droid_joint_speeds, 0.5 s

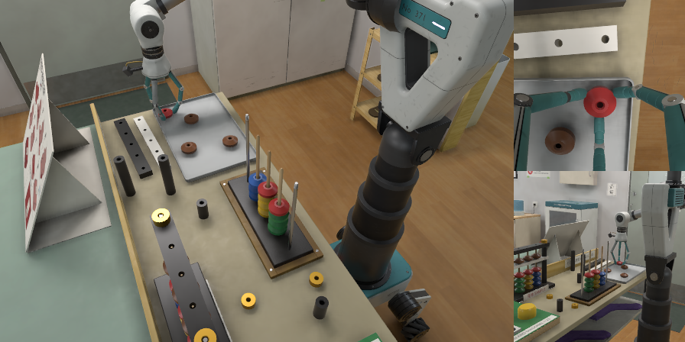R joints 71 81 -91 79 -89 68 -62, 451 -561 21, 0 0 -100, -50 -86 0, 40, tips 0 -26 199, 24 14 199, -23 13 199. Torso joints 363. Base. Camera 607 465 765, -30 -63 -71, -91 42 0

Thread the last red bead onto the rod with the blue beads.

[0.05, 0.04, 0.04, 0.09, -0.03, 0.08, 0.05, 0.86, 0.000, 0.005, -0.001, -0.006, -0.003, -0.002, 0.006, -0.003, -0.002, 0.000, 0.000, 0.000, 0.000]
